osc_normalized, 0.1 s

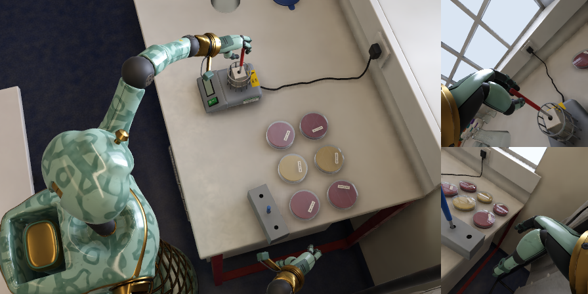R 479 -141 133, -3 34 -94, 99 13 1, 81, tips 13 -10 103, 18 89 104, 3 89 106. L 493 437 222, 33 11 -94, -93 -16 -34, 19, tips 15 -28 102, 19 -59 105, 3 -59 104. Camera 239 -284 1421, 10 35 -93, 96 -27 0

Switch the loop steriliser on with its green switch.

[0.000, 0.000, 0.000, 0.000, 0.000, 0.000, -1.00, 0.000, 0.000, 0.000, 0.000, 0.000, 0.000, 0.000, 0.000, 0.000, -0.027, -0.008, 0.090, 0.000, 0.000, 0.000, 0.31, 0.001, 0.007, -0.001, 0.000, 0.000, 0.000, 0.000, 0.000, 0.000]
